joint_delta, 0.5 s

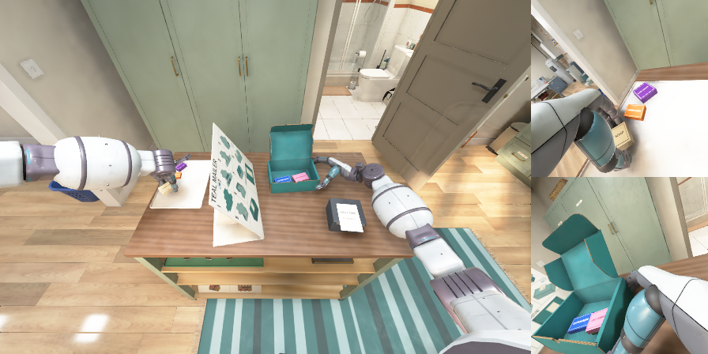R joints 32 35 -24 72 101 -49 -1, 740 -228 886, -7 86 -50, 100 8 -1, 119, tips 21 -21 146, 30 142 146, 6 141 148. L joints 95 54 -123 96 41 -67 117, 687 444 876, 2 3 -100, -62 -79 -3, 55, tips 22 -20 153, 30 -96 155, 6 -96 155. Torso joints 567. Base. Head 0 47. Camera 109 0 1547, 68 0 -73, 0 -100 0

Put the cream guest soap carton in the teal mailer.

R500500499500499500501500t500509503i500495502m499496501 L500500500500500500500488t500493500i500508500m500508500 B500500500
